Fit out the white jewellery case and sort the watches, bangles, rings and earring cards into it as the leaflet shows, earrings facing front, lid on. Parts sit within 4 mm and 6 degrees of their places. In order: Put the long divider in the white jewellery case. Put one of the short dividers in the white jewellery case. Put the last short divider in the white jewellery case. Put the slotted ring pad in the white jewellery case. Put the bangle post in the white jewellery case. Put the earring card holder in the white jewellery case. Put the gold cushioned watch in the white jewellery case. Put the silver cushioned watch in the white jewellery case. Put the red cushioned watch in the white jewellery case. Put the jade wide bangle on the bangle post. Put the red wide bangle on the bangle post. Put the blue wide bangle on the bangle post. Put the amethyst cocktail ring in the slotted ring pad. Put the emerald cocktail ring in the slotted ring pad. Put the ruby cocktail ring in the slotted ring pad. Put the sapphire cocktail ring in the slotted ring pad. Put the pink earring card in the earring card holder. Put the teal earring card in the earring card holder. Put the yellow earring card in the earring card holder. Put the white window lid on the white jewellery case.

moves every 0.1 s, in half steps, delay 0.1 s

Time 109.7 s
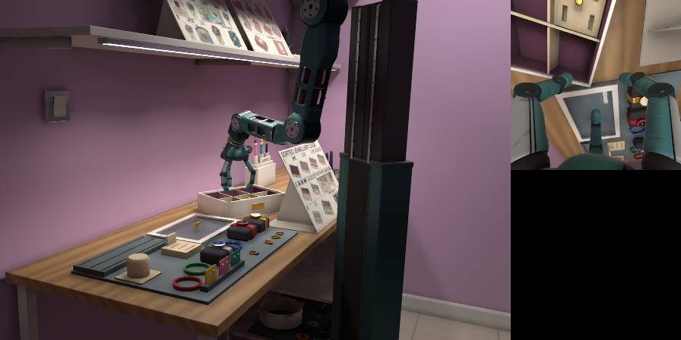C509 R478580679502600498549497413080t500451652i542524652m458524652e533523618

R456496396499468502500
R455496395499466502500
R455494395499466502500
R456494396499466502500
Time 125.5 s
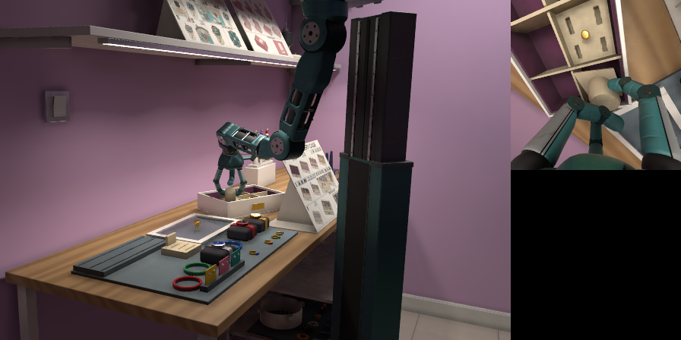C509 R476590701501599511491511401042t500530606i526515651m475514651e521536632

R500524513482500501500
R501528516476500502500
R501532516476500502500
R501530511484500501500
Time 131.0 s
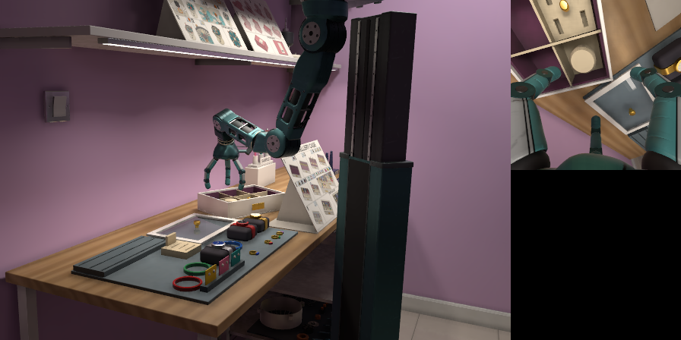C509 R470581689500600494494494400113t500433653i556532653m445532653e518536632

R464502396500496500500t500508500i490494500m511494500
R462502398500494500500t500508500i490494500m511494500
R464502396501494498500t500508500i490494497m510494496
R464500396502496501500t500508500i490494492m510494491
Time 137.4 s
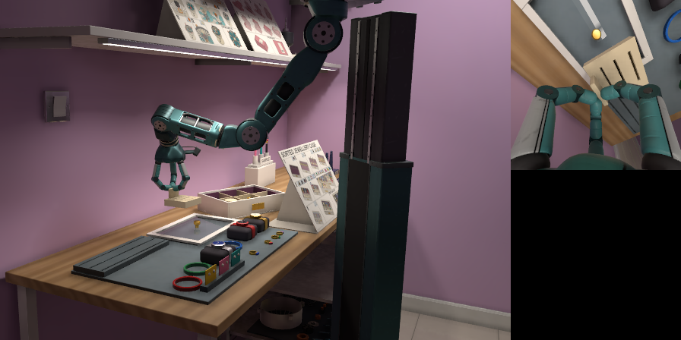C509 R432576642504600495498495400005t500492633i515508637m493504636e494526619

R526500614498510499500
R532500610500510500500
R536500608500508500500
R542500606501508498500
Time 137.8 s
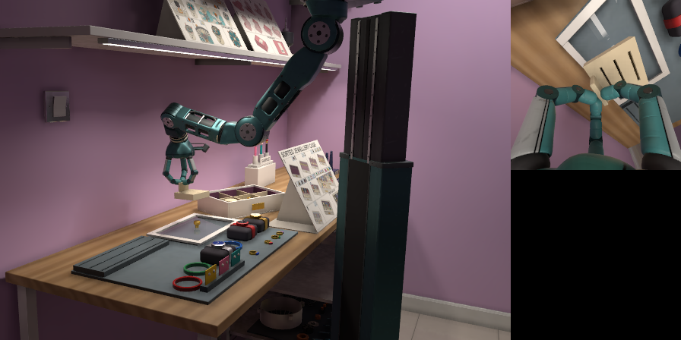C509 R438576666504600493491493401005t500492633i515508637m493504636e495525630

R548498605501508498500
R554498604500508500500
R557498599500508500500
R563498596501508498500
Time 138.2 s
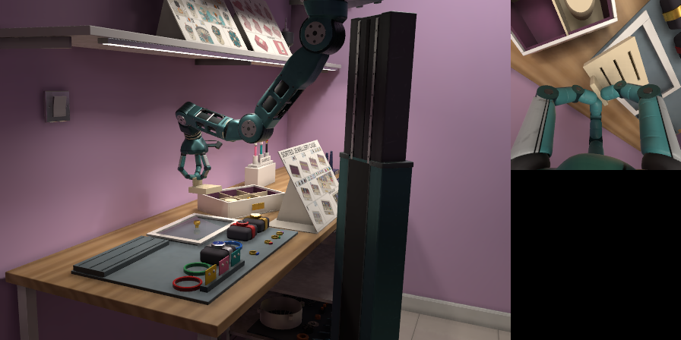C509 R449576688505600492485493401005t500492633i515508637m493504636e499524640

R567498594503508500500
R572500590503508500500
R577500587501510498500
R581498582501510498500
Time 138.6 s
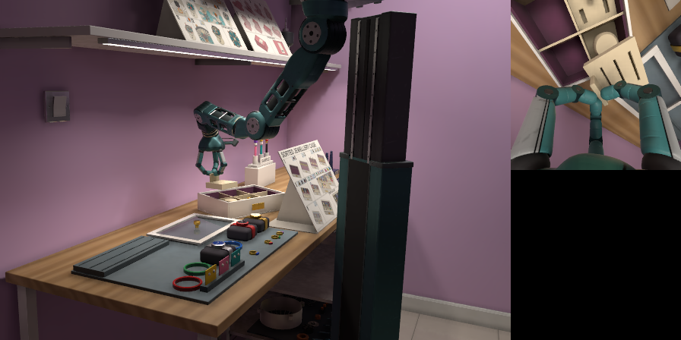C509 R461576705505600492480493402005t500492633i515508637m493504636e503523647

R583496579503508500500
R587496574503508500500
R592498571503508500500
R596498566503508500500
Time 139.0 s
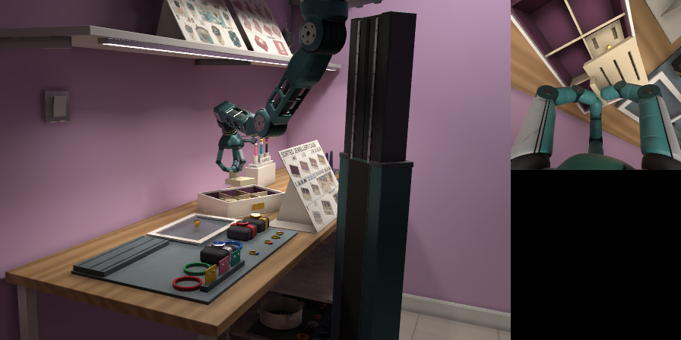C509 R479575722505600493474494404005t500492633i515508637m493504636e510522655

R593500559501508498500
R582506548501508498500
R562518535503506500500
R537532518503504500500
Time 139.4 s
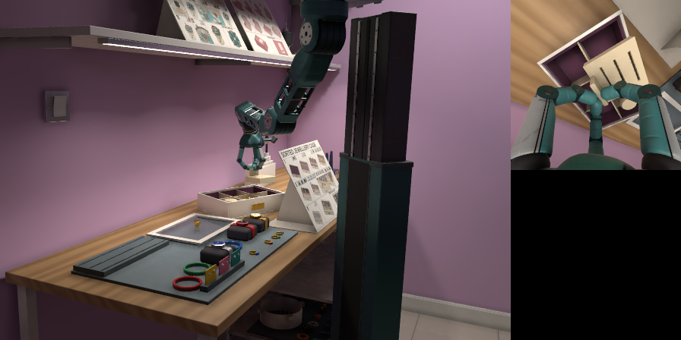C509 R499576735504600493467495406005t500492633i515508637m493504636e519520663

R515542507501502498500
R504530501
hold
hold
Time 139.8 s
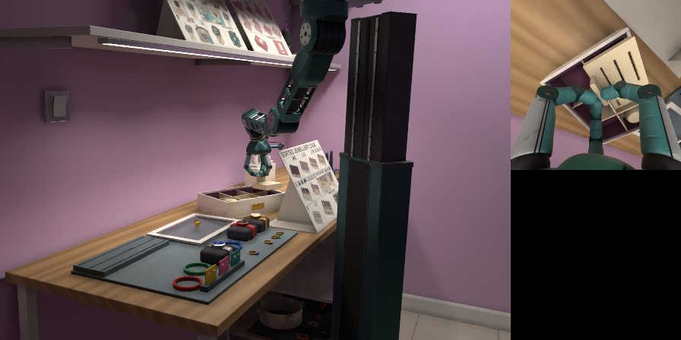C509 R503583737505600494466496406005t500492633i515508637m493504636e520520663

hold
hold
hold
hold
R500506497506500512500
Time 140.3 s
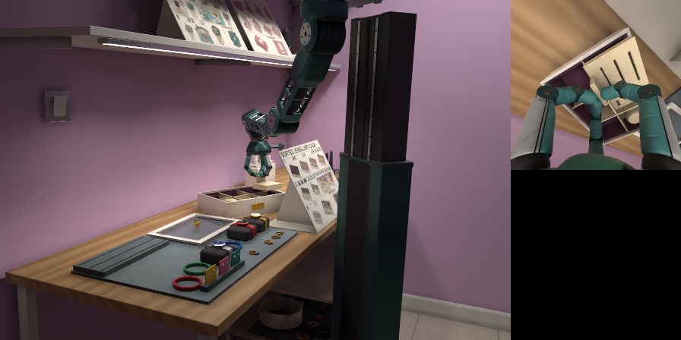C509 R503583737505600494466496406005t500492633i515508637m493504636e520520663

R502510497511500526500
R506506495508502529500
R507498498505502524500
R504502501
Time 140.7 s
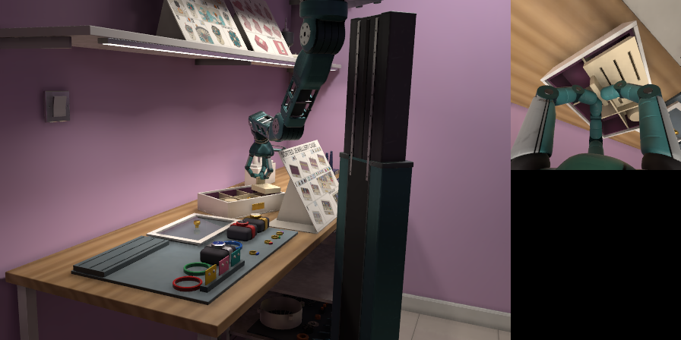C509 R503584736489599499466496406005t500492633i515508637m493504636e526526658

R502510501
R502510501
R503508500500500500500
R507504498
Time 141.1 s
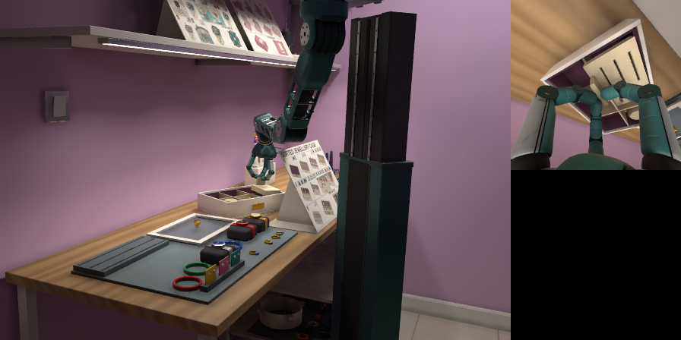C509 R503585737486599500466495406005t500492633i515508637m493504636e526526657

R510502497
R508502499500500497500
R503504500499500494500
R497506500499500492500
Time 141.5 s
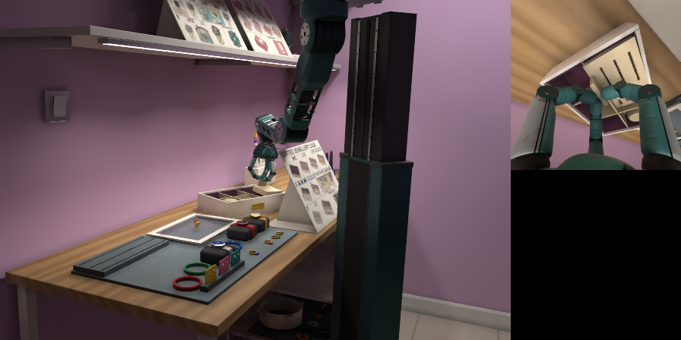C509 R505586736487599500466495406005t500492633i515508637m493504636e527526657

R496510499499500489500
R496510499500500487500
R496512499500500487500
R494514501499500489500
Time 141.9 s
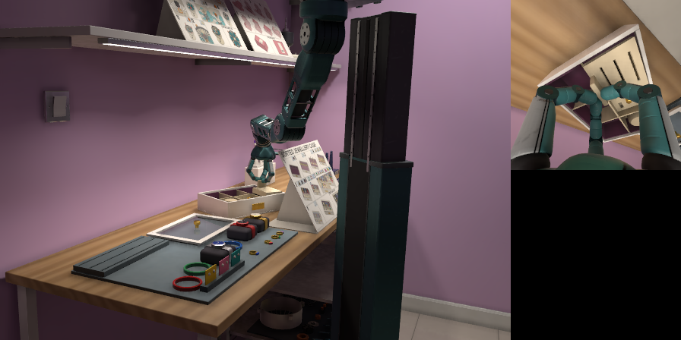C509 R504588736495600499466497406005t500492633i515508637m493504636e524524659

R494514501499500489500
R496518499
R496522499
R497526500
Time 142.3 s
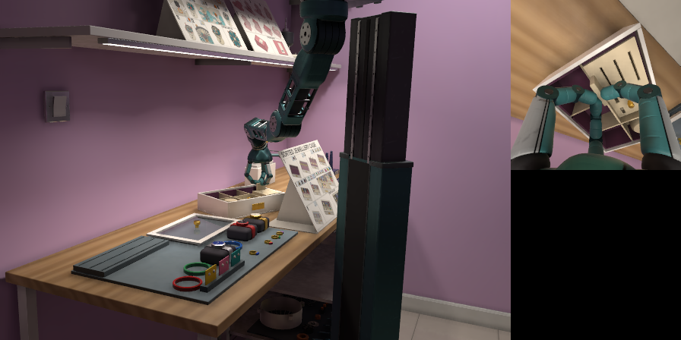C509 R503592736501600498465498406005t500492633i515508637m493504636e521522661

R499528502
R499528502
R500526500
R500516500
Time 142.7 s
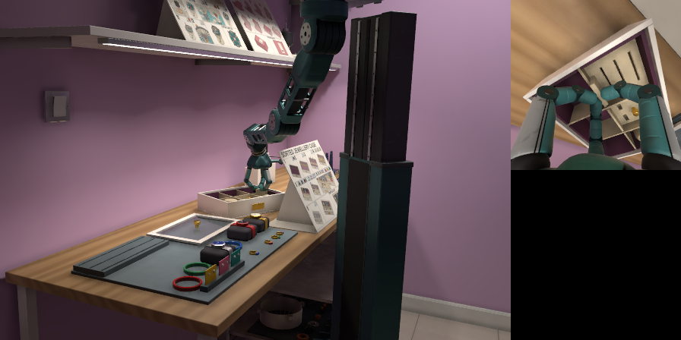C509 R503597737501600498465498406005t500492633i515508637m493504636e520521663

hold
hold
Ri474485476m521488476
Rt500507493i479488482m515491483
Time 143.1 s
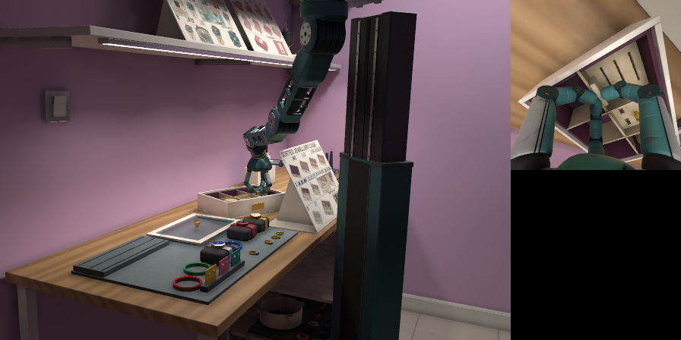C509 R503599737501600498465499406005t500492633i515508637m493504636e520520663

Rt500498499i491495493m502499494
Rt500491503i500500499m492504500
Rt500490504i501500500m491505501
Rt500490505m490506503
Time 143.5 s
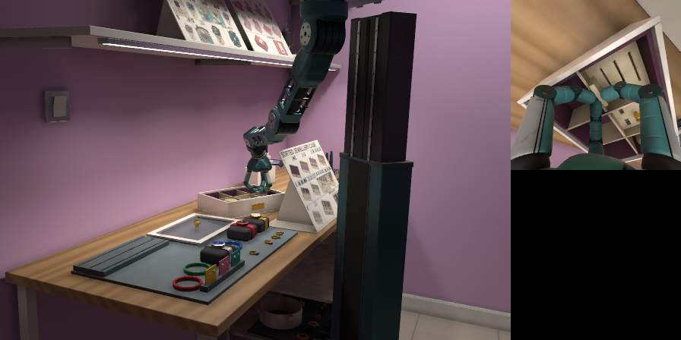C509 R503599736501600498465499406013t500486635i515508636m488507635e520520663

Ri501501501
Rt500495502m498501501
Rm501500500
hold
hold
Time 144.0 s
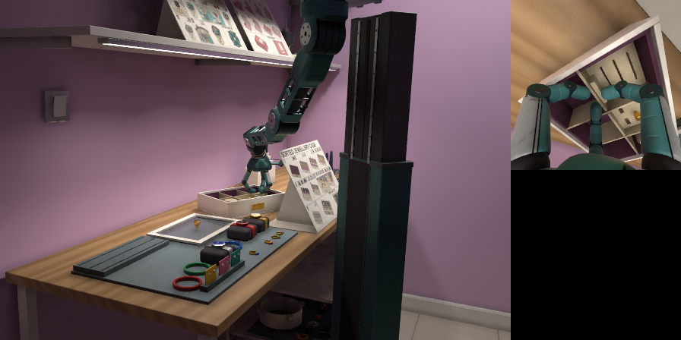C509 R503599737501600498465499406021t500481636i516509637m484509636e520520663

R500478500t500491501i505503499m495503500
R498452499t500484501i510506500m488507500
R494430495500494500500t500485503i514508504m485508504
R483426487500488500500t500490506i513508508m487507508
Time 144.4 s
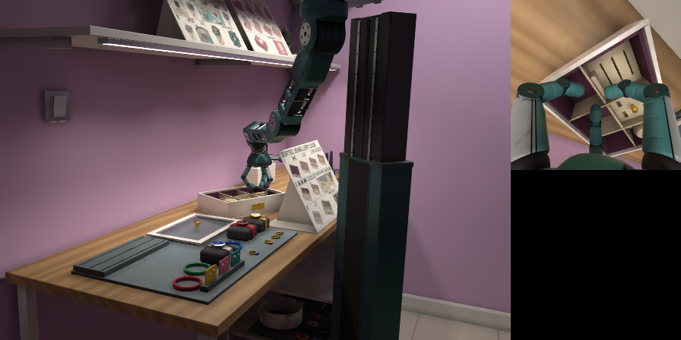C509 R502590736501600499467499406043t500467638i524514637m475514637e521523660

R459444478500480500500
R434472472500476500500t500499503
R415492470499470502500
R406498465499464502500
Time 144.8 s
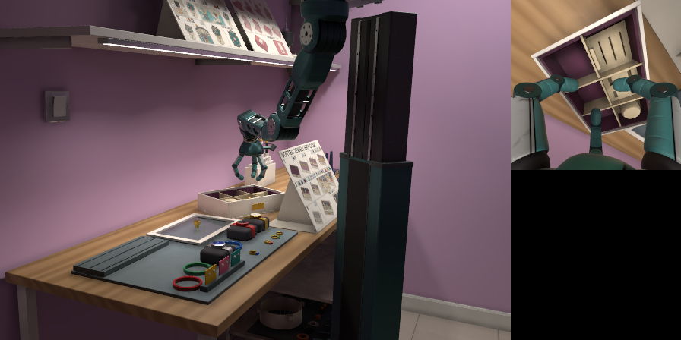C509 R490582731500600499483499401058t500463643i532519644m467519644e518525656

R411500452500460500500
R424498432500462500500
R445500410499464502500t500499501
R464500396500468503500
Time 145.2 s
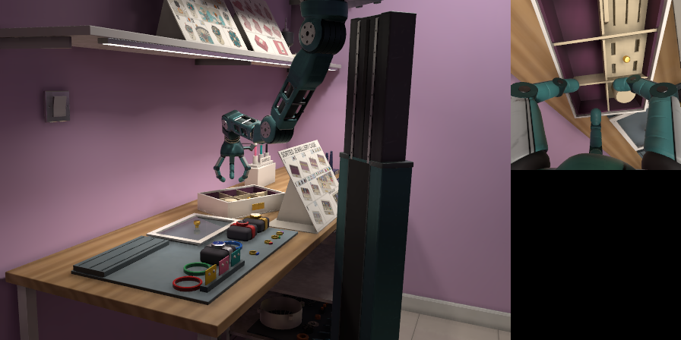C509 R475582720501600499508499400058t500463643i532519644m467519644e514526651

R480500389502470501500
R488500387500474500500
R495500388497476500500
R502502388497478500500
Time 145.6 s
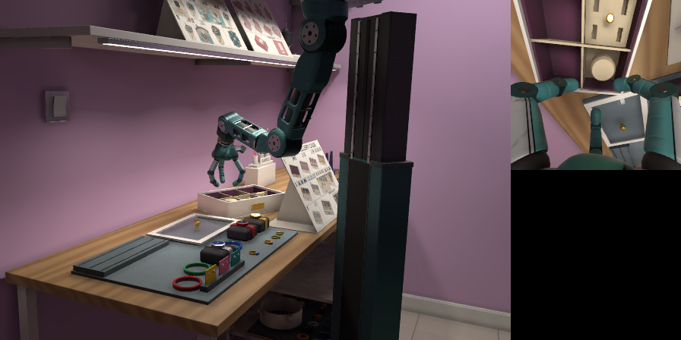C509 R470582697501600500529500404059t500462644i532519644m467519644e519535635

R517502389499480502500
R530502392499482502500
R547500400497482500500
R563500408498480499500
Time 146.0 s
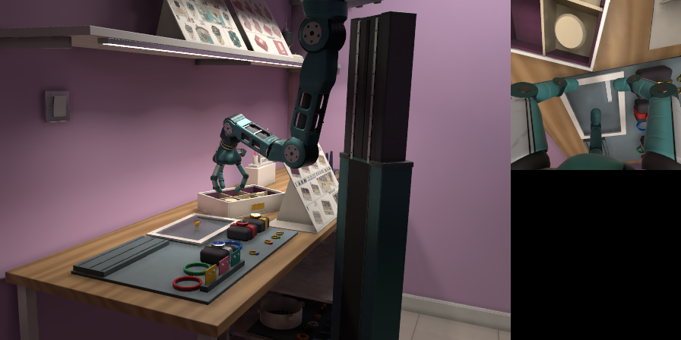C509 R476582671500600500544500410059t500462644i532519644m467519644e534541616

R578502418498478499500
R582504429500478500500
R573512445499482502500
R557526458497484500500
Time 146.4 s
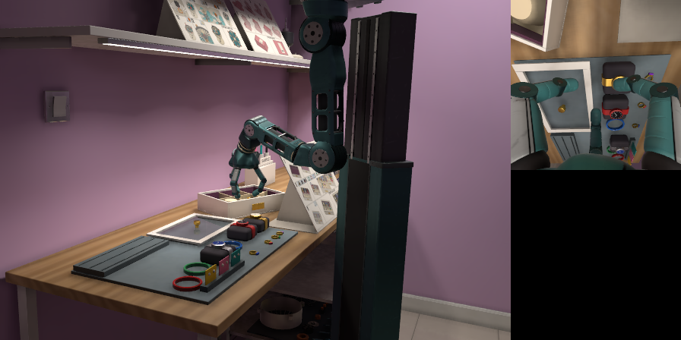C509 R492583656499600501557501418059t500462644i532519644m467519644e553541602

R532540474498488499500
R513544490
R501530498500496500500
hold
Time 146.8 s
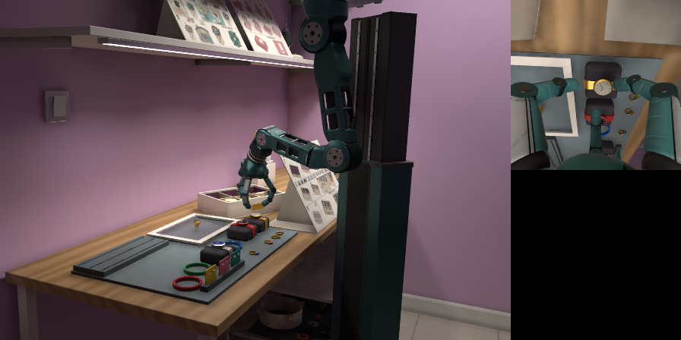C509 R496591653500600500562500422059t500462644i532519644m467519644e558539597

hold
hold
Rt500506507i494496504m507496504
Rt500506509
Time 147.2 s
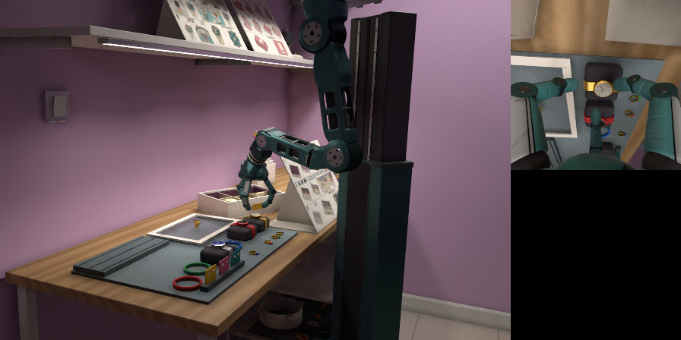C509 R496591653500600500562500422057t500463646i532518645m468519645e558539597

Rt500510506i495497504m505497504
Rt500527489i501501504m499501504
Rt500533481i504502504m496503504
Rt500530480
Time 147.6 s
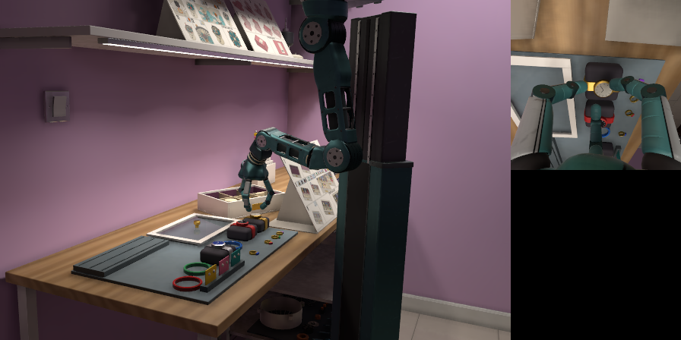C509 R496591653500600500562500422036t500490642i530517651m470517651e558539597

Rt500521486
Rt500517490
Rt500515490
Rt500515484
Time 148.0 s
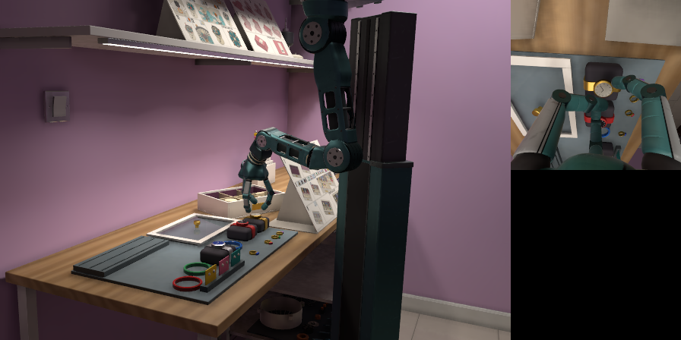C509 R496591653500600500562500422042t500516626i532518652m468518652e558539597

Rt500514481
hold
R500502500
R500512500
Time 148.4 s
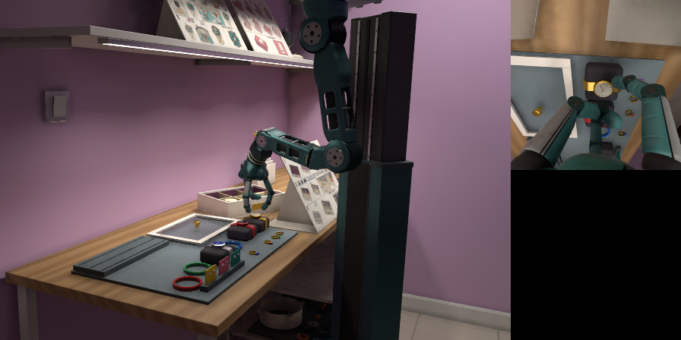C509 R496591653500600500562500422052t500529607i532518652m468518652e558539597

R501524498
R501526498
R501522498
R500514500
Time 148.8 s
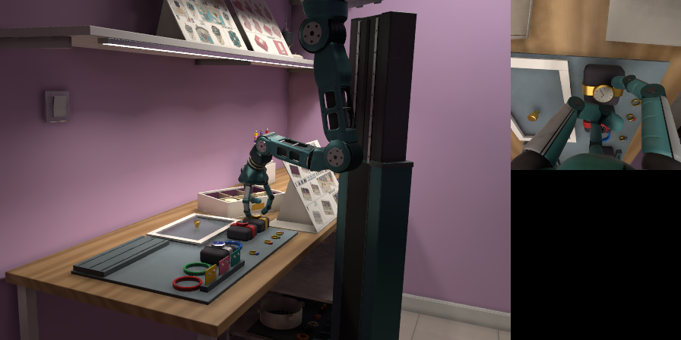C509 R496596652500600500562500422052t500530607i532518652m468518652e559539597

hold
hold
hold
Ri489494500m511494500
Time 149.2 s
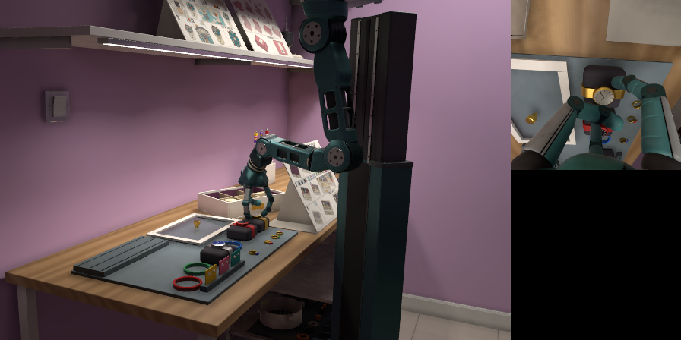C509 R496596653500600500562500422052t500529607i532518652m468518652e559539597

hold
hold
Ri493496500m508495500
Ri489494498m512493498
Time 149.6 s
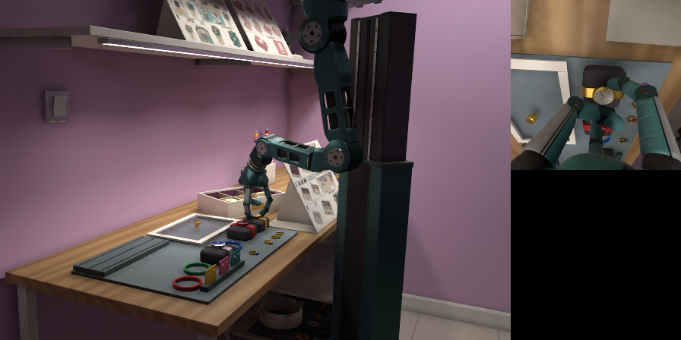C509 R496596653500600500562500422042t500530607i525514653m475515654e559539597

Ri486492497m514492497
Ri484491495m517490494
R500502500i482490493m519489491
Ri481489491
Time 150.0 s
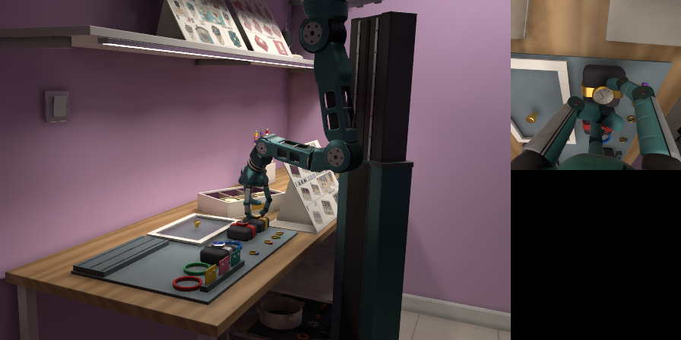C509 R496596652500600500562500422040t500530607i524514654m476514654e559539597

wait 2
R500482500
R499462502500502500500
R496436505500504500500
R493420512500508500500
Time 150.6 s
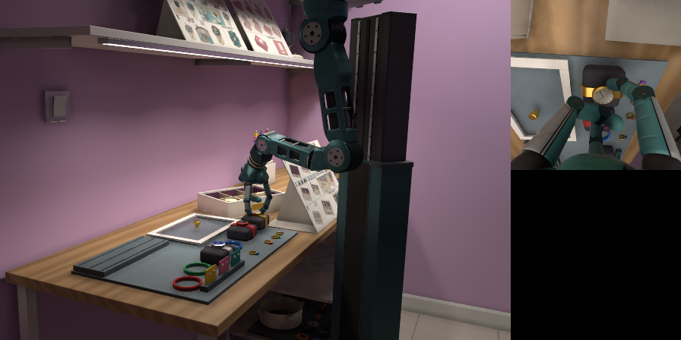C509 R496591653500600500562500421040t500530607i524514654m476514654e558539598

R483414532500512500500
R470420555498514499500
R459444580500514497500
R451472593500516497500
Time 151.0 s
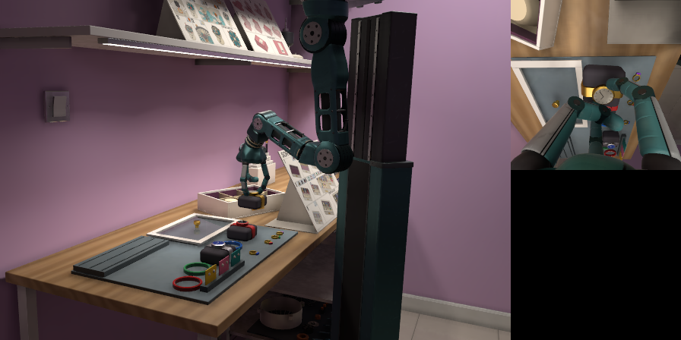C509 R492574661499600500555500416040t500530607i524514654m476514654e545542608

R448490601500518500500
R446496603500518500500
R448498601502518501500
R448498601502518501500
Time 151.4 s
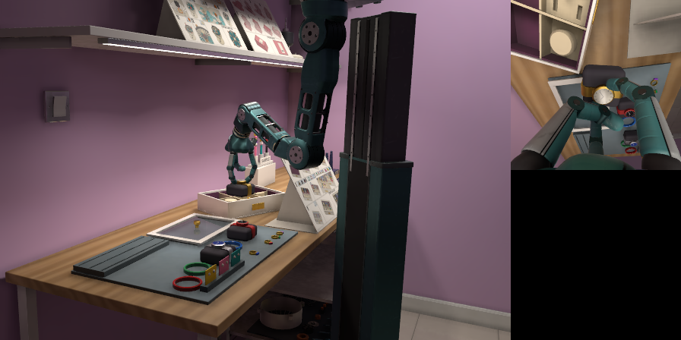C509 R481572682500600499544499410040t500529607i524514654m476514654e529540625

R448498601502518501500
R448498601503516500500
R448500601503516500500
R450502598502516501500
